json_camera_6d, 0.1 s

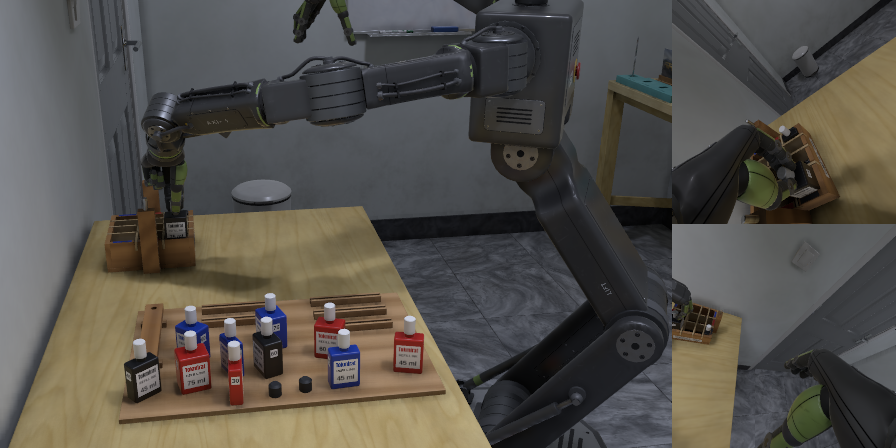R -23 -380 1557, 0 93 37, -93 -13 33, 96, tips 15 -12 123, 21 106 124, 4 106 125, -13 107 122, -28 104 102. L -300 -36 1418, -3 92 39, 27 38 -88, 7, tips 15 -35 124, 24 -56 125, 5 -57 126, -10 -43 56, -22 -41 51. Base. Camera 611, 0 -93 -37
{"right": {"position": [-0.023, -0.380, 1.557], "rotation": [-0.357, 0.349, -0.866, -0.934, -0.131, 0.333], "gripper": 0.096, "thumb": [0.015, -0.012, 0.123], "index": [0.021, 0.106, 0.124], "middle": [0.004, 0.106, 0.125], "ring": [-0.013, 0.107, 0.122], "little": [-0.028, 0.104, 0.102]}, "left": {"position": [-0.300, -0.036, 1.418], "rotation": [0.962, -0.076, 0.263, 0.272, 0.382, -0.883], "gripper": 0.007, "thumb": [0.015, -0.035, 0.124], "index": [0.024, -0.056, 0.125], "middle": [0.005, -0.057, 0.126], "ring": [-0.010, -0.043, 0.056], "little": [-0.022, -0.041, 0.051]}, "base": [0.000, 0.000, 0.000]}

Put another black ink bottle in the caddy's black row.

{"right": {"position": [-0.023, -0.380, 1.557], "rotation": [-0.358, 0.349, -0.866, -0.934, -0.130, 0.333], "gripper": 0.096, "thumb": [0.015, -0.012, 0.123], "index": [0.021, 0.106, 0.124], "middle": [0.004, 0.106, 0.125], "ring": [-0.013, 0.107, 0.122], "little": [-0.028, 0.104, 0.102]}, "left": {"position": [-0.300, -0.031, 1.420], "rotation": [0.962, -0.076, 0.263, 0.272, 0.381, -0.884], "gripper": 0.000, "thumb": [0.016, -0.047, 0.120], "index": [0.022, -0.050, 0.123], "middle": [0.005, -0.050, 0.123], "ring": [-0.010, -0.042, 0.056], "little": [-0.021, -0.041, 0.051]}, "base": [0.000, 0.000, 0.000]}
